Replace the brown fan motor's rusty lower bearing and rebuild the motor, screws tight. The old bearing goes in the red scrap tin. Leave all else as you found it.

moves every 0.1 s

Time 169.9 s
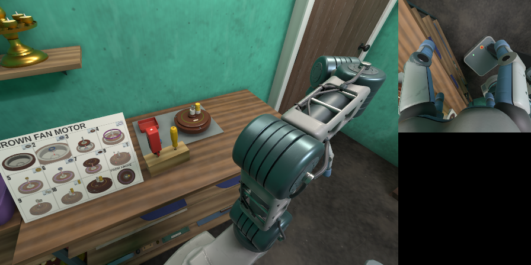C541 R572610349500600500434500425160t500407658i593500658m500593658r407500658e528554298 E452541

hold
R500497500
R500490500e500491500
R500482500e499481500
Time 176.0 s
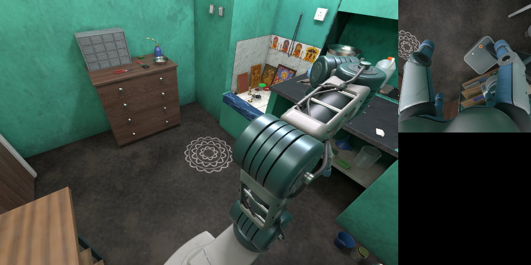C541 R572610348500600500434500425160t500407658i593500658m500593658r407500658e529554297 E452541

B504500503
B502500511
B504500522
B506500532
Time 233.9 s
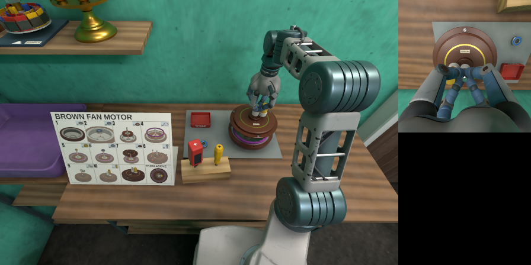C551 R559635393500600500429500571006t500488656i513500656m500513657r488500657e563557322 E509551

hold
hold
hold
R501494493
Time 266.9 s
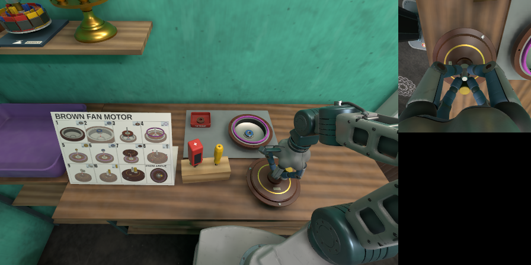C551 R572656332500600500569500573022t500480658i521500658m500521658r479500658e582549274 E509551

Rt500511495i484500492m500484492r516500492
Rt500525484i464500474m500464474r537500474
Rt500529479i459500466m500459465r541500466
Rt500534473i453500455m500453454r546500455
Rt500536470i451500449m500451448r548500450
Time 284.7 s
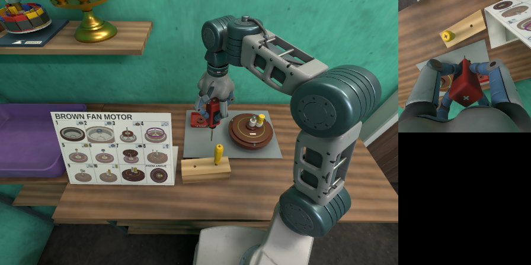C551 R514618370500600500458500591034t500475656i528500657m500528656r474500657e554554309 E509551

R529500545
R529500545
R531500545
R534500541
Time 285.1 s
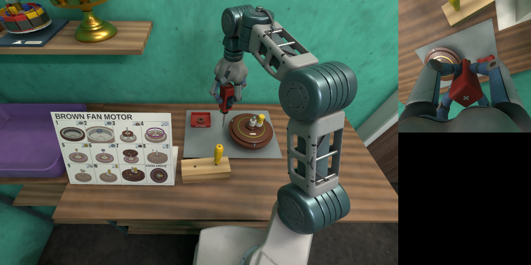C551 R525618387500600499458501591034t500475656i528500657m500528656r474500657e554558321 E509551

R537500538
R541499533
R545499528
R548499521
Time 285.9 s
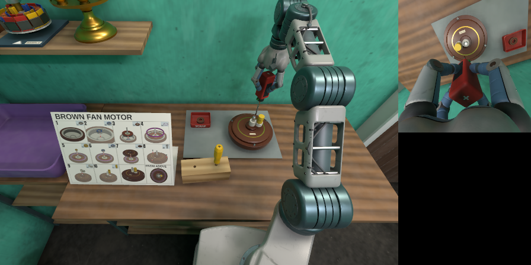C551 R568619406500600500458500591034t500475656i528500657m500528656r474500657e566568335 E509551

R540500497
R529501497
R519502498
R510504499
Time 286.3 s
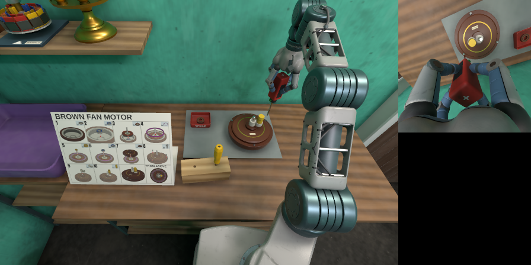C551 R579620405500600500458500591034t500475656i528500657m500528656r474500657e573568335 E509551

R505506499
R502504499m500445450
hold
hold
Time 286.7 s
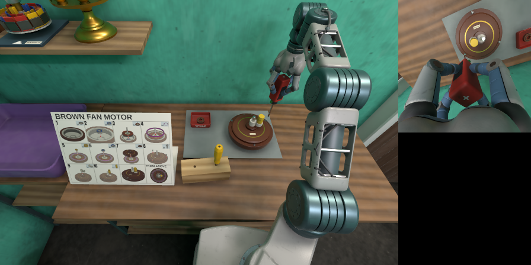C551 R580621405500600500458500591034t500475656i528500657m500528656r474500657e574568334 E509551

hold
R500499500
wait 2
R500503500
R500507500
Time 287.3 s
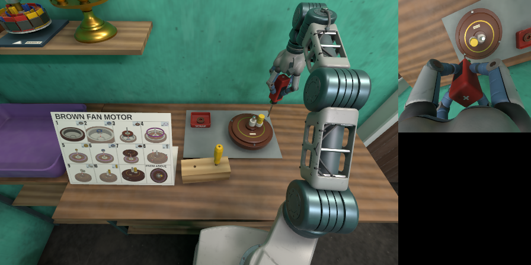C551 R580622405500600500458500591034t500475656i528500657m500528656r474500657e574568334 E509551

R500510500
R499510500
R499510499
R500509499
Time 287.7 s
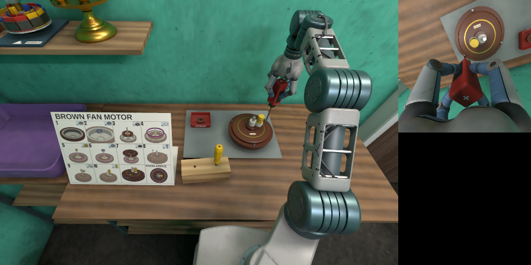C551 R580627405500600500458500591034t500475656i528500657m500528656r474500657e574568334 E509551

R500508500
R500509500
R500510501
hold
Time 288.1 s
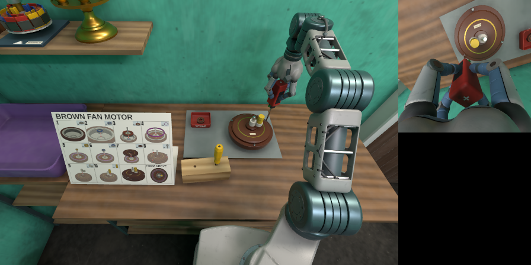C551 R580628406500600501458499591034t500475656i528500656m500528656r475500657e575568334 E509551

hold
hold
hold
hold
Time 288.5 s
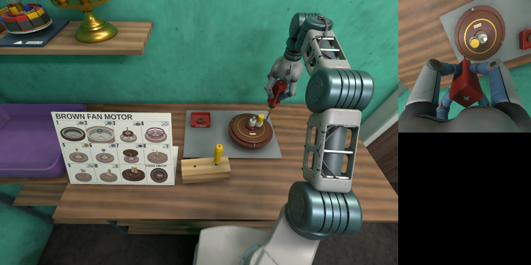C551 R580628406500600501458499591034t500475656i528500656m500528656r475500657e575568334 E509551

hold
hold
hold
hold
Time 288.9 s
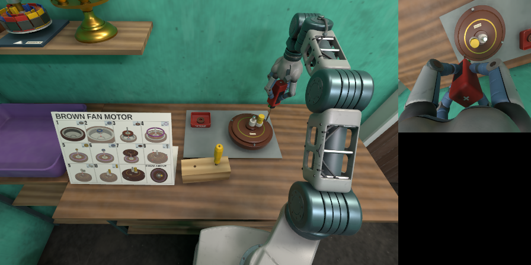C551 R580628406500600501458499591034t500475656i528500656m500528656r474500657e575568334 E509551

hold
hold
R500508501
R499508503
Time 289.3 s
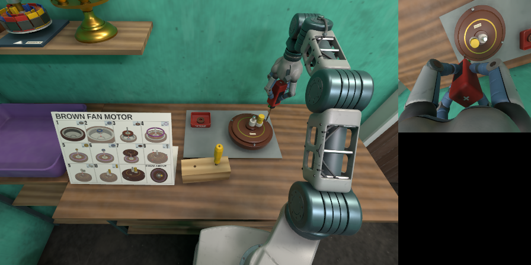C551 R580628406500600501458499591034t500475656i528500656m500528656r474500657e575568334 E509551

R498507504
R498507504
hold
hold
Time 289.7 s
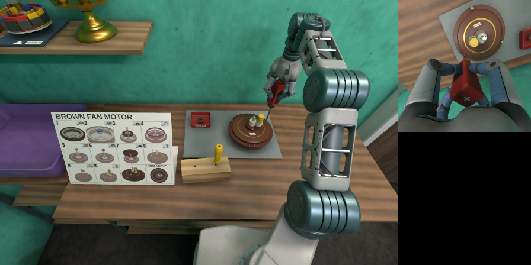C551 R579628407500600500458500591034t500475656i528500656m500528656r475500657e574569335 E509551

hold
hold
hold
hold
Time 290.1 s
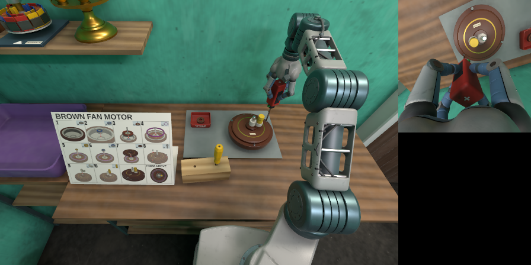C551 R579628407500600500458500591034t500475656i528500656m500528656r475500657e574569335 E509551

hold
hold
hold
hold
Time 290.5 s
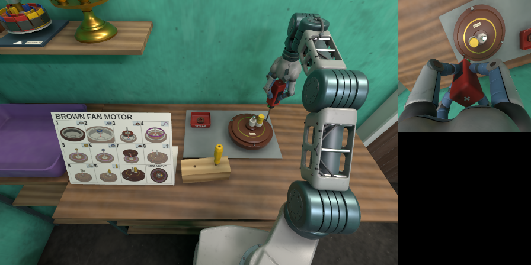C551 R579629407500600500458500591034t500475656i528500656m500528656r475500657e573569335 E509551

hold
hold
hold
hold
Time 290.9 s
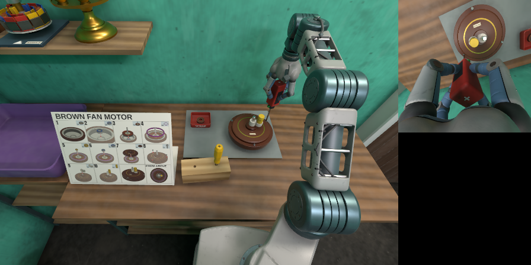C551 R579629407500600500458500591034t500475656i528500656m500528656r475500657e573569335 E509551

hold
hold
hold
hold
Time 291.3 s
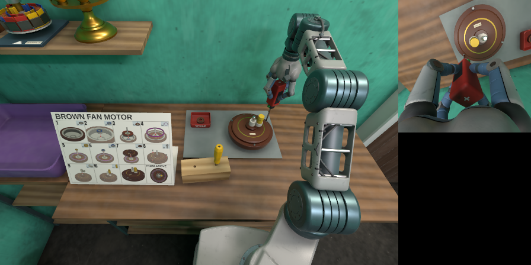C551 R579629407500600500457500590034t500475656i528500656m500528656r474500657e574570335 E509551

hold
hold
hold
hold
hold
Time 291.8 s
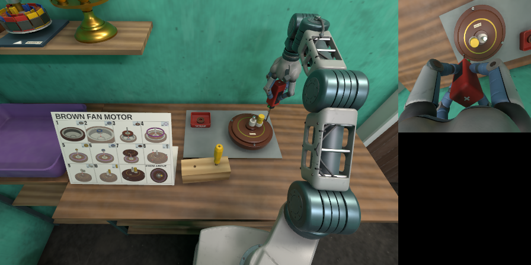C551 R579629407500600500457500590034t500475656i528500656m500528656r474500657e574569335 E509551

R501502499500500500500e504502498
R502498498500498500500e505502496
R502490497500498500500e501497497
R501483496501499500500e496490496
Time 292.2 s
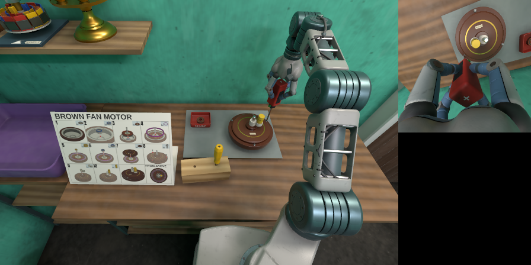C551 R580626405500600500454500589034t500475656i528500656m500528656r474500657e574570334 E509551

R498480486e497483486
R496484474500501500500e500479474
R494489462500502500500e500473461
R487492454500502500500
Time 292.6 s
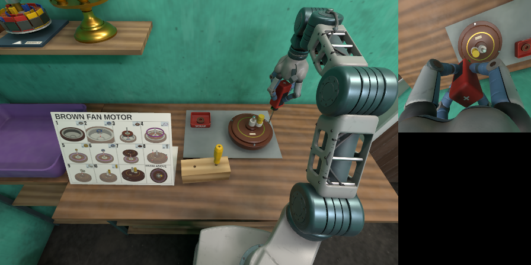C551 R577621393500600501455500589034t500475656i528500656m500528656r474500657e573561323 E509551

R478494452
R473495455499502500500
R470495462
R469496471499501501500
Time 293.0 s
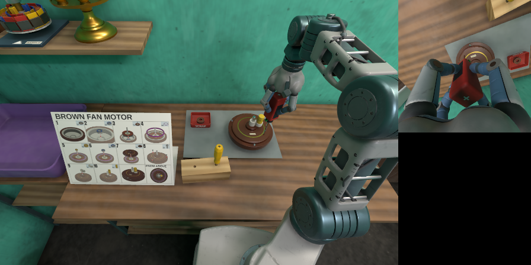C551 R568620377501600501457500590034t500475656i528500656m500528656r474500657e572552305 E509551

R474498480499501501500
R482501488
R489504494
R494506497
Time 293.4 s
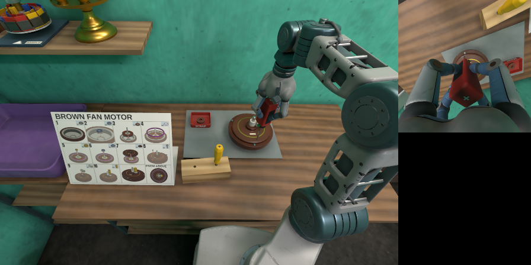C551 R560620371500600500458500591034t500475656i528500656m500528656r474500657e571551299 E509551

hold
hold
hold
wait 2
R500503500
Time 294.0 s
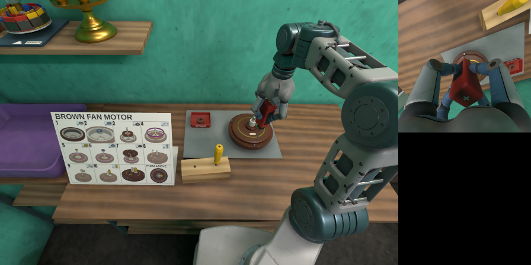C551 R559622370500600500458500591034t500475656i528500656m500528656r474500657e571551299 E509551

R500508500
R500510500
R500511500
R500510500
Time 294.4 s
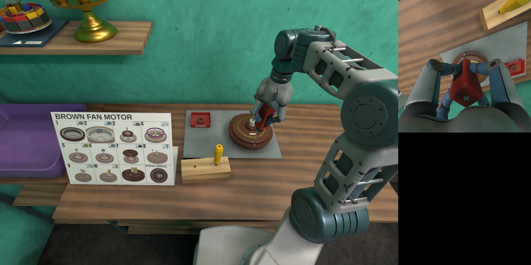C551 R559626371500600500458500591034t500475656i528500656m500528656r474500657e571551300 E509551

R500509500
R500508500
R500509500
R501510500
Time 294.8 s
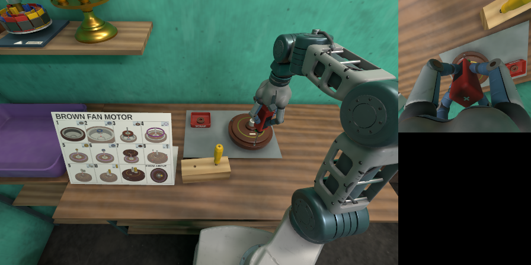C551 R559628371500600500458500591034t500475656i528500656m500528656r475500657e571551301 E509551

hold
hold
hold
R500509500
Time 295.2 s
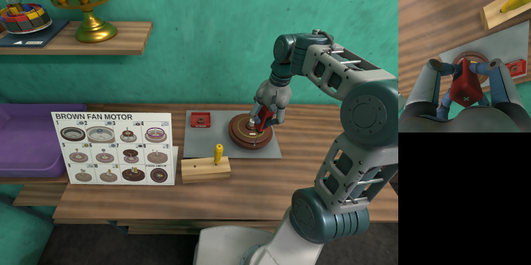C551 R559628371500600500458499591034t500475656i528500656m500528656r474500657e571551301 E509551

hold
hold
hold
hold
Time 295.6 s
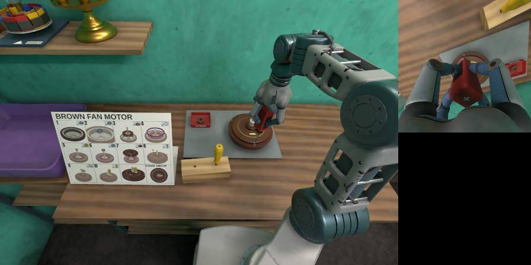C551 R559628371500600500458500591034t500475656i528500656m500528656r474500657e571551301 E509551

hold
R501508500
R502508500
R503508500
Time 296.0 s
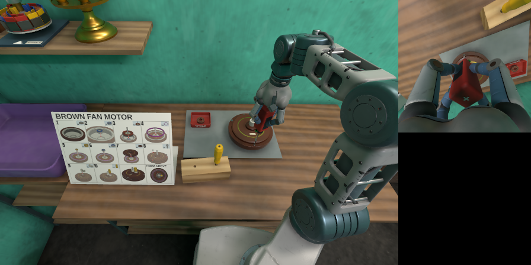C551 R560628371500600500458500591034t500475656i528500656m500528656r474500657e571551301 E509551

R503508500
R503507500
R504507500
R504507500
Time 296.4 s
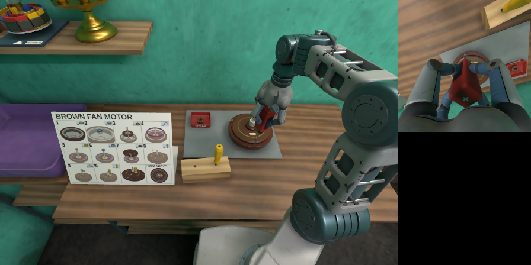C551 R560628371499600500458499591034t500475656i528500656m500528656r474500657e572551301 E509551

R504507500
hold
R503506500
R503506500
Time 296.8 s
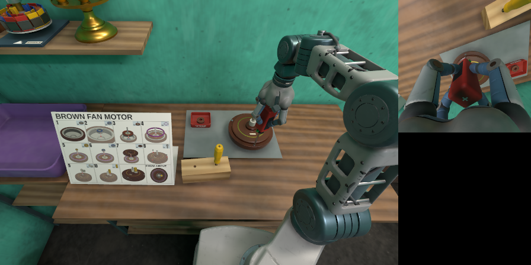C551 R561629371498600500458499591034t500475656i528500656m500528656r474500657e572551300 E509551

hold
hold
hold
hold
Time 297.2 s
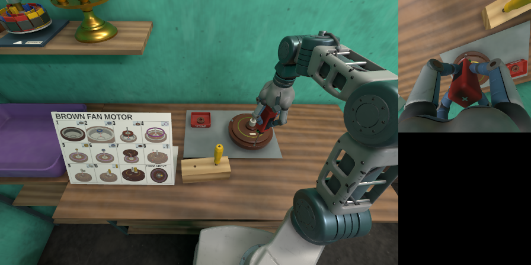C551 R562629371498600500458499591034t500475656i527500656m500528656r474500657e572551300 E509551

hold
hold
hold
hold
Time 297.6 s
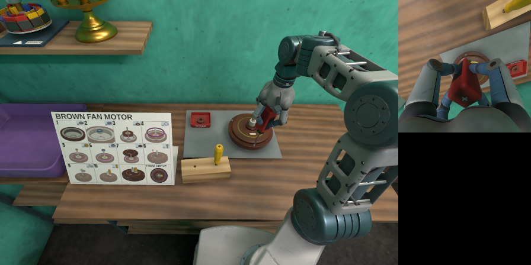C551 R562629371498600500457499590034t500475656i528500656m500528656r474500657e572551300 E509551

Rm500445452
hold
hold
hold
hold
